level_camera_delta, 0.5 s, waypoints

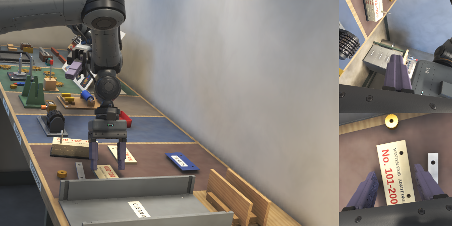R -84 543 1287, 16 91 -38, -92 0 -39, 66. L -259 390 1615, -18 34 -92, -7 -94 -34, 0. Base. Camera 577, 4 28 96, 99 -15 0

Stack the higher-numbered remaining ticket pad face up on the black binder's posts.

R501516500500500500460 L500500500 B500500500
